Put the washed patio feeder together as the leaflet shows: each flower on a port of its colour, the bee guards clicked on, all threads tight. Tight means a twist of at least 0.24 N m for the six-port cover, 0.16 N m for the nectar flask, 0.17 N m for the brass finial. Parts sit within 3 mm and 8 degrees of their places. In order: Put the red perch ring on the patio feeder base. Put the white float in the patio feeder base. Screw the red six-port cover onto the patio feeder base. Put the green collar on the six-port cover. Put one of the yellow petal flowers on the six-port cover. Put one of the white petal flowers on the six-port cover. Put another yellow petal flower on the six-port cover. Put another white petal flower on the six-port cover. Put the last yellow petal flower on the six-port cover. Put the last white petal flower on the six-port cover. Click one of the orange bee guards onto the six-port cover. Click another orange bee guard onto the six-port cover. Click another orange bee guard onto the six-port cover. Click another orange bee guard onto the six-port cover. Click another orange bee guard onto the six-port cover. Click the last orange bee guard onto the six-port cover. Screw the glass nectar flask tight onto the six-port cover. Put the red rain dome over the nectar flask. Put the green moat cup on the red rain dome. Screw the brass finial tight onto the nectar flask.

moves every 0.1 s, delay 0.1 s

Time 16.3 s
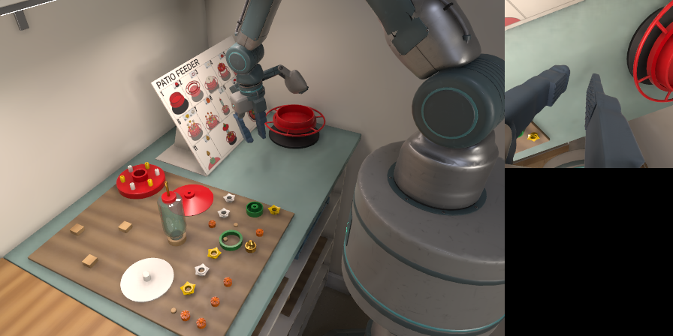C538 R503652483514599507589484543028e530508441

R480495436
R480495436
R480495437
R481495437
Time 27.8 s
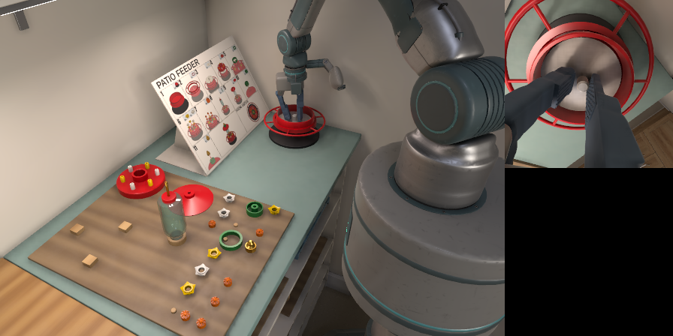C538 R535658521509600499599491493020e552520466

R501481498
R500481498
R499488499
R499495499
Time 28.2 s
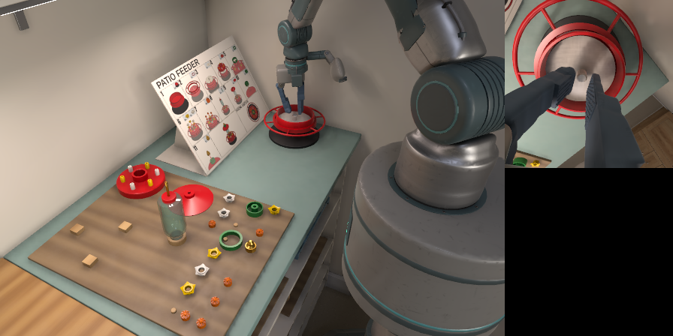C538 R535652521509600500599491493020e553515464

hold
hold
R495495493500501500526
R487492486
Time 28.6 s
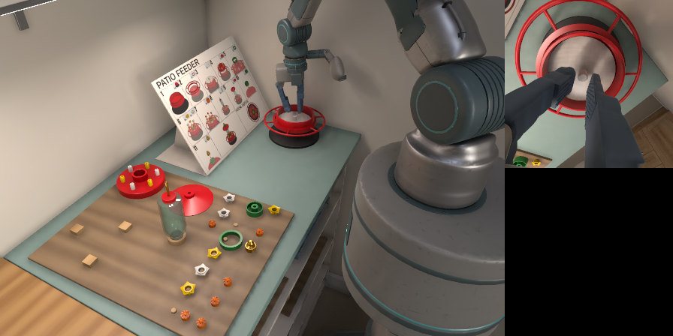C538 R535651521509600499599491493020e553515463

R475492476500501501500
R465494468500501501500
R457495462500502501500
R452496459500502501500
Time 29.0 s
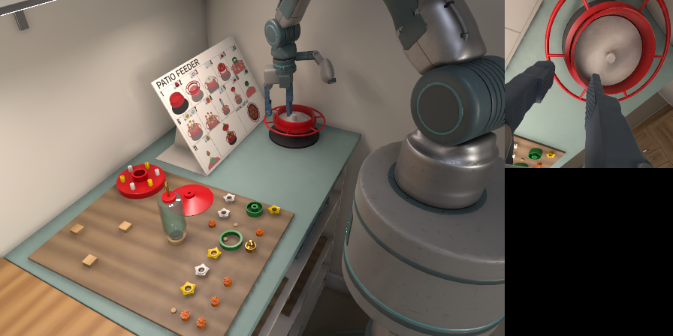C538 R523649511508600499599492491046e548511458

R451496457500502501500
R452495457500502501500
R452495457500502502500
R451495457
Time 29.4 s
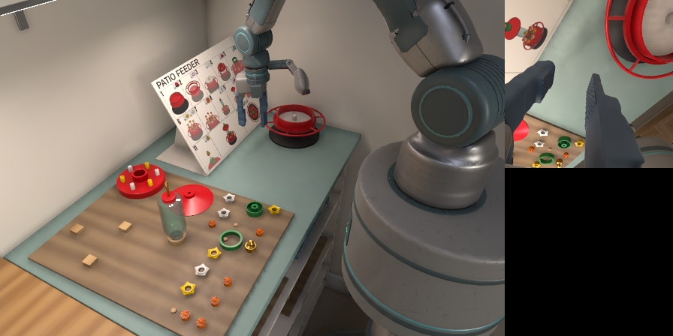C538 R503648493507600500599493488046e537508448

R451496457499502502500
R451496458
R451496458500502502500
R451496458500502502500
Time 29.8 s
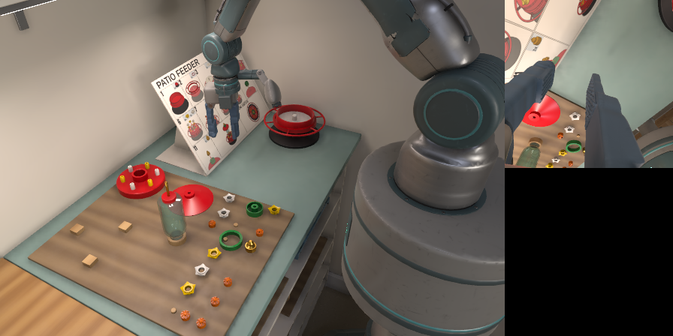C538 R482646475506600499599494486046e526508438

R450497459500502502500
R448498462500502502500
R445501467500502502500
R443505474500502502500
